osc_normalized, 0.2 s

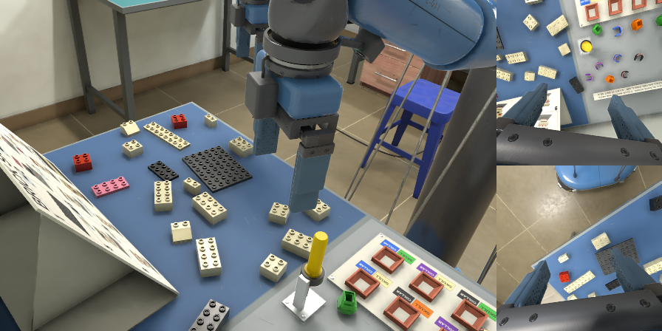R 422 -184 186, 0 0 -100, 0 100 0, 94. L 559 272 259, 0 0 -100, 0 100 0, 94. Base. Camera 742 604 539, -31 -74 -59, -94 34 7

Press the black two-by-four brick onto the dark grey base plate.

[0.000, 0.000, 0.000, 0.000, 0.000, 0.000, -1.00, 0.000, 0.000, 0.000, 0.000, 0.000, 0.000, -1.00, 0.213, -0.188, 0.123]
